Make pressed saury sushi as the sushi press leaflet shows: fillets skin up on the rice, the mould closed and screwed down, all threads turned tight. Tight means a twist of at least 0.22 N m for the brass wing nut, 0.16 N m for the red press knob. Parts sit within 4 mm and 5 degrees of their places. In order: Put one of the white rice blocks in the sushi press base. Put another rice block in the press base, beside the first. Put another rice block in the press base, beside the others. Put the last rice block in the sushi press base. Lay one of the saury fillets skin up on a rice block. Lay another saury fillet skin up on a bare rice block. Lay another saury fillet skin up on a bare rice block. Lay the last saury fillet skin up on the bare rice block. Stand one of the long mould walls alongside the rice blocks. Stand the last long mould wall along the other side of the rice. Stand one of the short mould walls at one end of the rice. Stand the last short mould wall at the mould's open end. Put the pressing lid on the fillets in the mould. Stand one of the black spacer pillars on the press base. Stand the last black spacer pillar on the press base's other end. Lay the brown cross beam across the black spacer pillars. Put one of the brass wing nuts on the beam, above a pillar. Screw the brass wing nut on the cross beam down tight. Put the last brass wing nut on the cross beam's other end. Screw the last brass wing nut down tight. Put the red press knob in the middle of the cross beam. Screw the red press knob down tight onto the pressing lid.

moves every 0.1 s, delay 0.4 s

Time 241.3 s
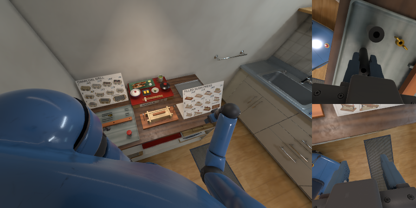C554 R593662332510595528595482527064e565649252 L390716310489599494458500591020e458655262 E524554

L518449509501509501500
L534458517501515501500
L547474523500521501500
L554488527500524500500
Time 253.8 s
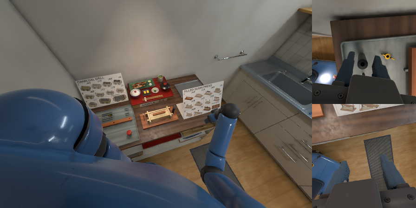C554 R593662332510595528595482527064e565649252 L373708306466594498496500600037e459655261 E524554

L500502500
hold
L500500499500500500462
hold
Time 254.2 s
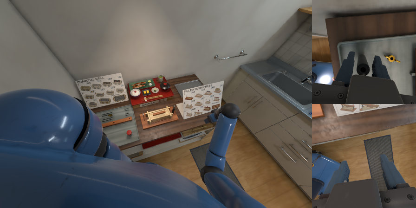C554 R593662332510595528595482527064e565649252 L374715306465594499497500600037e459655261 E524554

hold
hold
hold
hold
hold
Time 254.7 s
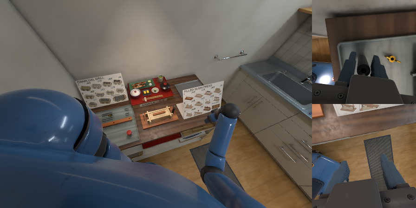C554 R593662332510595528595482527064e565649252 L374716306465594499497500600025e460655261 E524554

hold
L500486500
L501471500
L502456501
L504447504500502500500
L512448515500509500500
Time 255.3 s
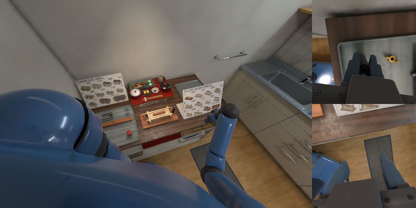C554 R593662332510595528595482527064e565649252 L374715305465594499497500600020e460655261 E524554

L522457526500517500500
L535472535500523500500
L547485539500528500500
L553491541500530500500
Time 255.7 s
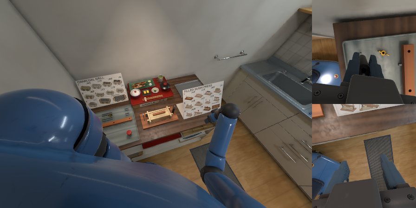C554 R593662332510595528595482527064e565649252 L375695307465594500500500600020e459655261 E524554

L555492541500529499500
L559493537500529499500
L562493533500530499500
L562493531500530499500
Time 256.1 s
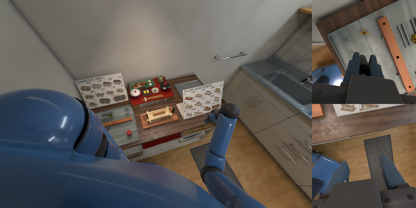C554 R593662332510595528595482527064e565649252 L392684323467594512536501593020e460655258 E524554

L562493529500530499500
L562493524500530499500
L562493522501530500500
L560493525501529499500
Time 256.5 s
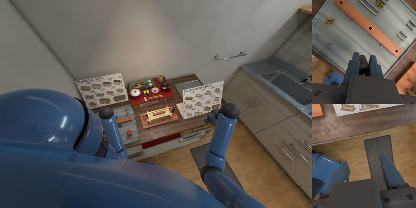C554 R593662332510595528595482527064e565649252 L418680338475594525572501569020e459655255 E524554

L558493530500529499500
L556493531500529500500
L552495529500527500500
L539501522500520499500
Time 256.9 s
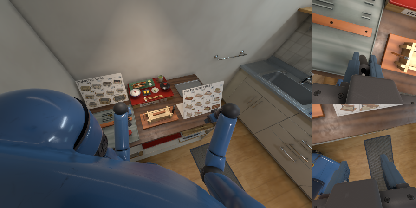C554 R593662332510595528595482527064e565649252 L445677349488594533595501531020e456655256 E524554

L524506514500513499500
L512505506
hold
hold
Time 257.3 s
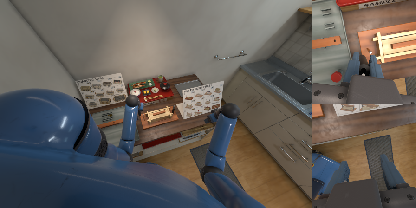C554 R593662332510595528595482527064e565649252 L468675362502594535600501491020e456655269 E524554

hold
hold
L499501502
L499501502
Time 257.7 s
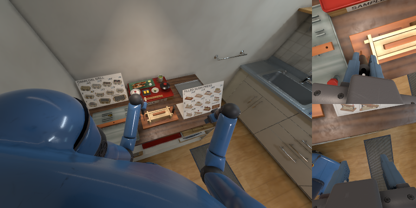C554 R593662332510595528595482527064e565649252 L472677364505594534599501483020e457655273 E524554

L499500501
L499500500
L500502500
L500504500
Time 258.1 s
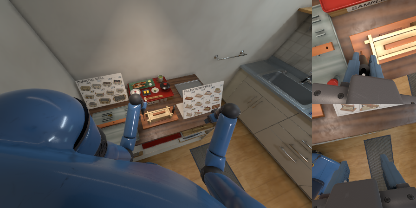C554 R593662332510595528595482527064e565649252 L472677364505594534599501483020e457655272 E524554

L500505500
L500505500
L500505500
L500505499
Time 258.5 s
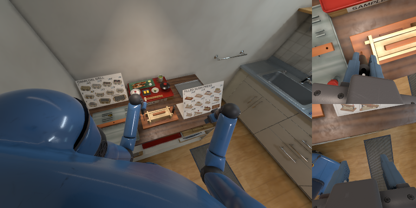C554 R593662332510595528595482527064e565649252 L472678365505594534599501483020e457655273 E524554

L500505499
L500505500
L500505500
L500505500
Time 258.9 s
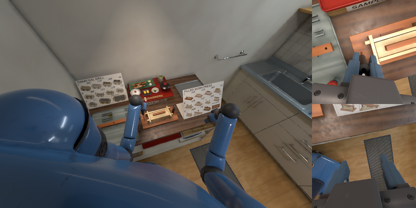C554 R593662332510595528595482527064e565649252 L472680365505594534599501483020e457655272 E524554

L500505500
L500504499
L500502499
hold
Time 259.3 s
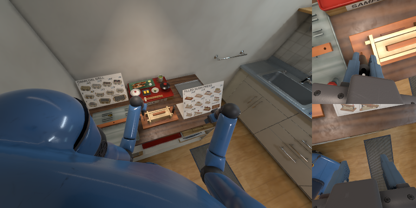C554 R593662332510595528595482527064e565649252 L472683365505594534599501483020e456655271 E524554

hold
L500510500
L500522500
L499530500
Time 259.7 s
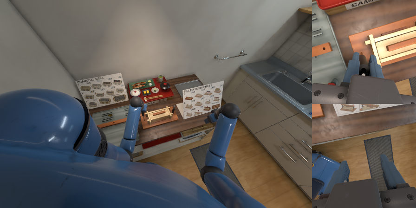C554 R593662332510595528595482527064e565649252 L472684365505594534599501483020e456655270 E524554

L499534500
L500536499
L500534499
L500527500
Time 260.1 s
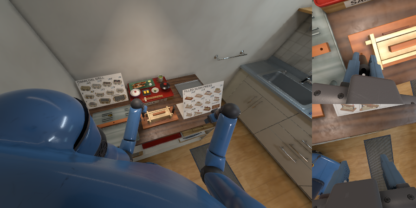C554 R593662332510595528595482527064e565649252 L472691365505594534599501483020e456655269 E524554

L500519500
L500509500
hold
hold
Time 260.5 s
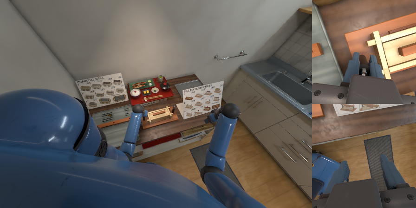C554 R593662332510595528595482527064e565649252 L472706365505594534599501483020e456655266 E524554

L500500500
hold
hold
hold
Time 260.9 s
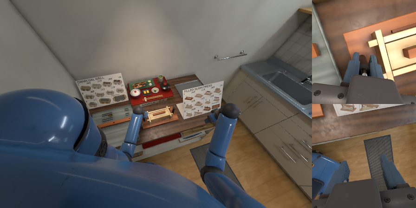C554 R593662332510595528595482527064e565649252 L472710365505594535599501483020e456655266 E524554

hold
hold
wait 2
L500500500500500500513
hold
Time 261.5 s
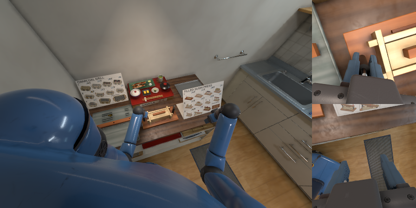C554 R593662332510595528595482527064e565649252 L472710365505594534599501483020e456655266 E524554

L500501500
hold
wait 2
L500487500
L500474499
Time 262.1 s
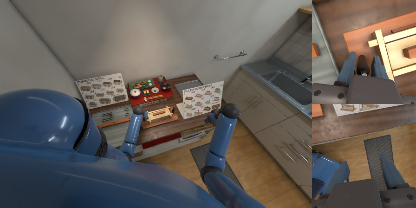C554 R593662332510595528595482527064e565649252 L472710365505594534599501483033e456655266 E524554

L499461500
L496453500499498499518
L483457499498487497500
L469470497496475496500
L458492495495467495500
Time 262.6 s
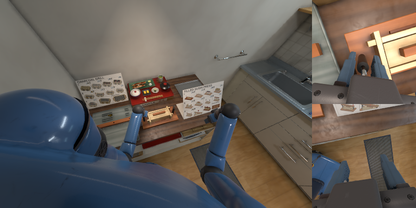C554 R593662332510595528595482527064e565649252 L472704365505594535599501483033e456655266 E524554

L452511495495463495500
L451520494494461494500
L452521494495461494500
L452521494495461495500
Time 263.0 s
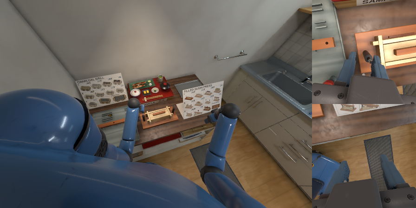C554 R593662332510595528595482527064e565649252 L465687364502595532600497503034e456655269 E524554

L452521494494461495500
L453521494494461494500
L454521494495462494500
L453521494495462495500
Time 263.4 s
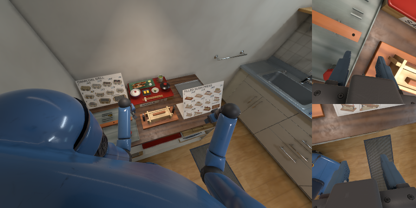C554 R593662332510595528595482527064e565649252 L444694362495597524581490558051e455655270 E524554

L454520494495462495500
L457521495495463495500
L462522495496468495500
L476523497497480497500
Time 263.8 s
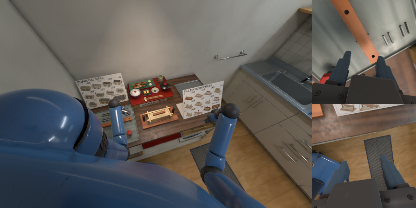C554 R593662332510595528595482527064e565649252 L422703359494599511533492594051e451654277 E524554

L490522499499491499500
L498513499
hold
L501499500
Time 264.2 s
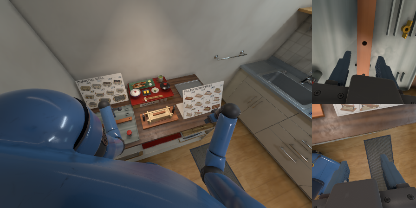C554 R593662332510595528595482527064e565649252 L403713356499600501478499598051e443652286 E524554

hold
L500501500
L500508500
L500515500
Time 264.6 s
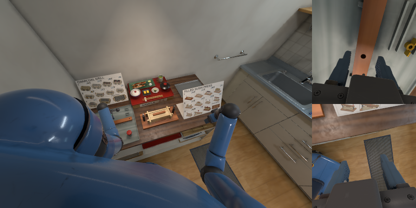C554 R593662332510595528595482527064e565649252 L401719356500600500470500595051e441651287 E524554

L500516500
L500513500
L500507499
hold
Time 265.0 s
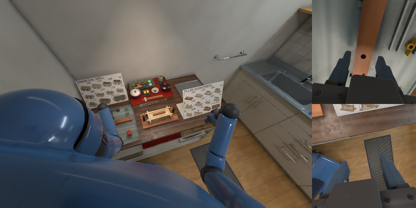C554 R593662332510595528595482527064e565649252 L401721356500600500471500596051e441651288 E524554

hold
L501500500499500501460
L501500500499500500460
L500500500500500500460
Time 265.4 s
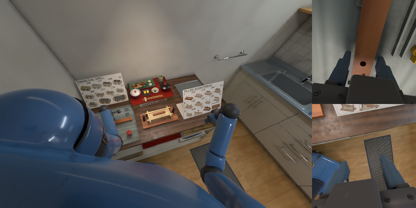C554 R593662332510595528595482527064e565649252 L401726356500600500471500596051e441651289 E524554

L499500500500500500460
L500500500500500500490
L500500500500500500490
L500500500500500500490
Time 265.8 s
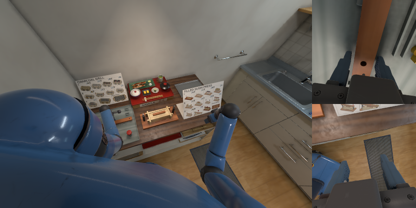C554 R593662332510595528595482527064e565649252 L401726356500600499471500596042e441651289 E524554

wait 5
L500487500
L503474501
L513464504
L525460508
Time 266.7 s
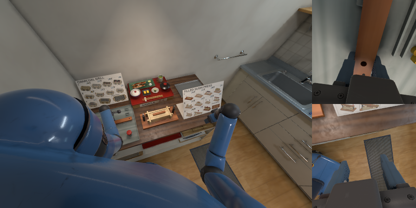C554 R593662332510595528595482527064e565649252 L401726356500600500471500596035e440651289 E524554

L538467514
L549478518
L554484520
L555486521
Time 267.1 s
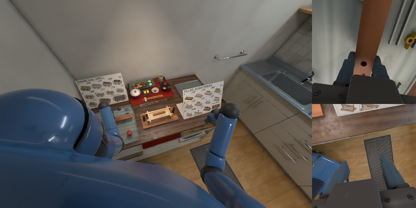C554 R593662332510595528595482527064e565649252 L405714357500600500471500596035e443651287 E524554

L554486521
L554486520
L555485520
L555485519
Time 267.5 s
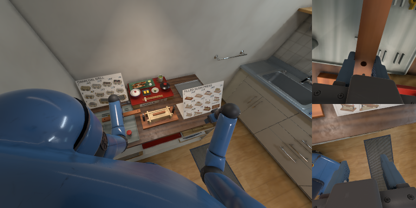C554 R593662332510595528595482527064e565649252 L426705365499600499471500596035e447652288 E524554

L555485517
L556485514
L557485508
L557485502
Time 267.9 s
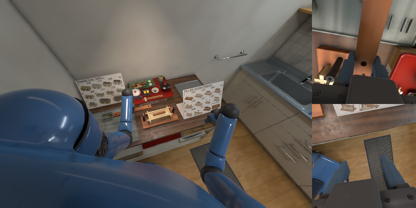C554 R593662332510595528595482527064e565649252 L451699374499600499471500596035e453650294 E524554

L557486494
L556486488
L553488486
L548491486
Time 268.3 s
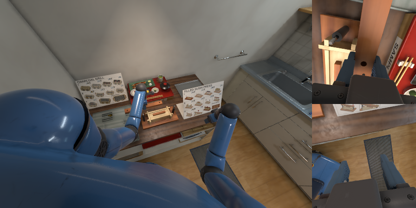C554 R593662332510595528595482527064e565649251 L476692379499600499471501596035e461647301 E524554

L532504490
L514516496
L503513499
L500504499
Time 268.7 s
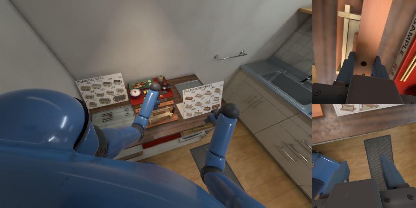C554 R593662332510595528595482527064e565649252 L500687375499600500471500596035e470645302 E524554

hold
hold
hold
L500501500
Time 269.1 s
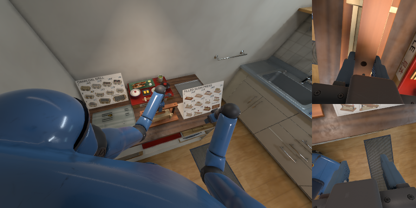C554 R593662332510595528595482527064e565649252 L506691373500600499471501596035e473645301 E524554

L500504500
L499505500
L499504500
L500503500
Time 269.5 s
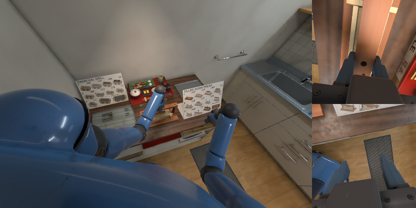C554 R593662332510595528595482527064e565649252 L506691373500600500471500596035e473645301 E524554

L500503499
hold
hold
hold
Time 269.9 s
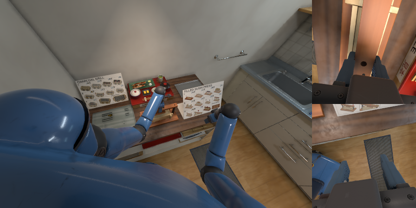C554 R593662332510595528595482527064e565649252 L506694373500600499471501596035e473645301 E524554

L500500500
hold
L500502500
L500503500
L500504500
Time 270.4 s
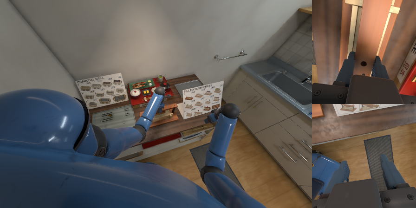C554 R593662332510595528595482527064e565649252 L506695372500600499471500596035e473646301 E524554

L500505500
L500505500
L500504500
L500504499
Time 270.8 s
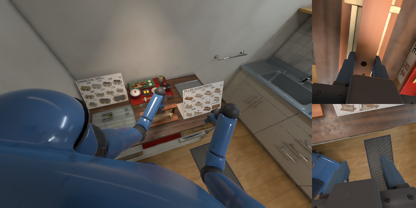C554 R593662332510595528595482527064e565649252 L506696373500600499471501596035e473646301 E524554

L500505499
L500505500
L500504500
L500503500
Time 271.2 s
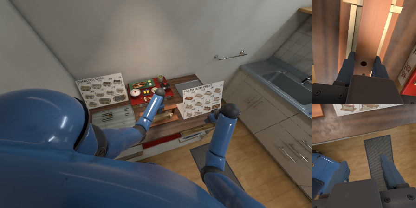C554 R593662332510595528595482527064e565649252 L506698373500600499471501596035e473646301 E524554

hold
hold
L500500499500500500512
hold
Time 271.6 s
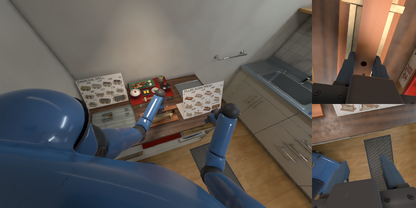C554 R593662332510595528595482527064e565649252 L506701373500600499471500596035e472646301 E524554

hold
hold
hold
hold
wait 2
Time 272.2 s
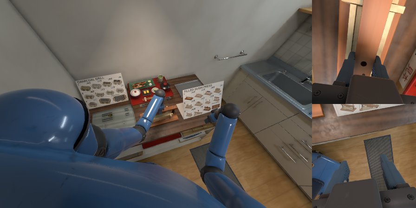C554 R593662332510595528595482527064e565649252 L506701373500600500471500596038e472646301 E524554

R499489498503500499500 L499487500
R499481497506500498500 L496474501500501500500
R499486498 L483468502500505500500
R499495499502500500500 L466470502500511500500
L452484503500516500500
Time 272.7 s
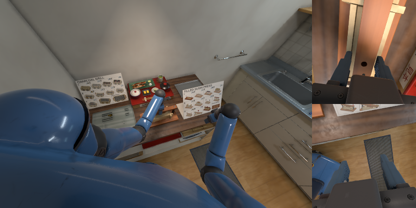C554 R593662332510595529595482527064e565649252 L506700372500600499471501596047e472646300 E524554

L443500504499518500500
L439507504499520500500
L439507504500520501500
L440506504501520501500
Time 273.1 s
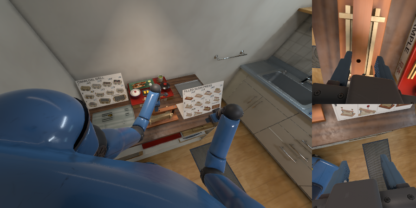C554 R593657331512593534594479526064e564649251 L496688374500600500482500598047e470646301 E524554

L440506504500520500500
L440507504500520500500
L440507505500520501500
L442506504500519501500
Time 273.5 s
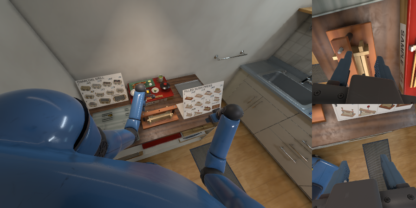C554 R593657331512593534594479526064e565649250 L469690375500600499512501599047e461648298 E524554

L447505504500518500500
L458504503501515500500
L470503502501510501500
L485501501500505501500
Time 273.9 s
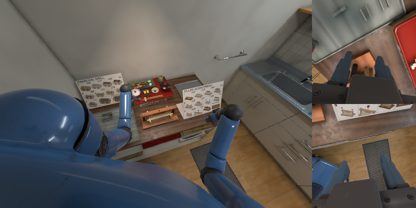C554 R593657331511593534594479526064e565649251 L442693377500600499542501591047e452648299 E524554

L496500500
L500500500
hold
R500500500
